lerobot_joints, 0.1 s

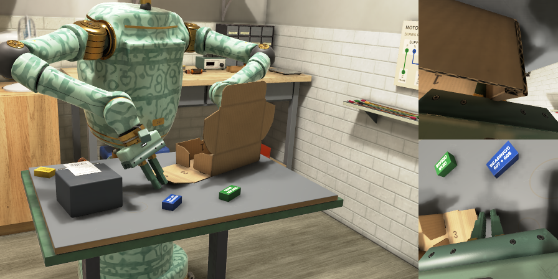R joints 80 78 -94 110 87 -47 58, 493 -355 34, 42 26 -87, -9 -94 -33, 12. L joints 92 17 -111 106 62 -86 125, 524 25 34, 60 -7 -80, 9 100 -1, 9. Torso joints 277. Base. Camera 1217 -1135 453, -57 78 -27, 80 60 4
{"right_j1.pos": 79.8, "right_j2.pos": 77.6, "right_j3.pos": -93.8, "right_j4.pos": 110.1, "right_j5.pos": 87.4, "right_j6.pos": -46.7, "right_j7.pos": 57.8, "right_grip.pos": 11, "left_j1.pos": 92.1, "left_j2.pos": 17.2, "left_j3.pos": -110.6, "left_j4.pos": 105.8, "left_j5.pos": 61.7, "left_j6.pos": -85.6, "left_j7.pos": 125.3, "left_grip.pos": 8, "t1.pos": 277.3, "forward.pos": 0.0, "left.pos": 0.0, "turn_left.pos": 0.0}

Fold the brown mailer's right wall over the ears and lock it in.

{"right_j1.pos": 79.8, "right_j2.pos": 75.8, "right_j3.pos": -93.7, "right_j4.pos": 111.0, "right_j5.pos": 85.1, "right_j6.pos": -48.2, "right_j7.pos": 62.0, "right_grip.pos": 5, "left_j1.pos": 90.5, "left_j2.pos": 16.8, "left_j3.pos": -111.8, "left_j4.pos": 105.4, "left_j5.pos": 56.9, "left_j6.pos": -86.8, "left_j7.pos": 128.7, "left_grip.pos": 0, "t1.pos": 276.5, "forward.pos": 0.0, "left.pos": 0.0, "turn_left.pos": 0.0}
